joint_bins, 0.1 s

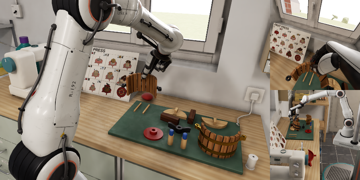R joints -8 17 96 39 50 -56, 669 254 227, -12 41 -90, 89 44 8, 4, tips 20 52 177, 33 76 178, 9 78 178, -14 61 79, -31 59 72. Torso joints 529. Base. Camera -46 -375 582, 65 63 -42, 71 -71 3

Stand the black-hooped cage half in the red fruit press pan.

119 127 129 128 121 138 0 128 128 128 128 128 128 128 128 128 128 128 128 128 128 128 128 128 128 128
